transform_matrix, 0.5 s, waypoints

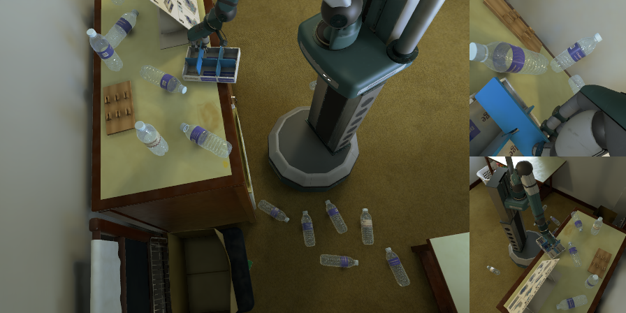R 416 -337 1046, -3 -19 -98, 84 -54 8, 0, tips 15 40 124, 21 54 125, 4 53 125. Base. Camera 613 508 2001, -8 -36 -93, -86 49 -12
matrix: 0.540 0.841 -0.025 0.416 0.824 -0.535 -0.187 -0.337 -0.171 0.080 -0.982 1.046; gripper: 0.000; thumb: 0.015 0.040 0.124; index: 0.021 0.054 0.125; middle: 0.004 0.053 0.125
base: 0.000 0.000 0.000

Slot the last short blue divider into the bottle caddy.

matrix: 0.540 0.841 -0.024 0.416 0.824 -0.534 -0.187 -0.338 -0.170 0.081 -0.982 1.037; thumb: 0.014 0.051 0.120; index: 0.020 0.048 0.123; middle: 0.004 0.049 0.123
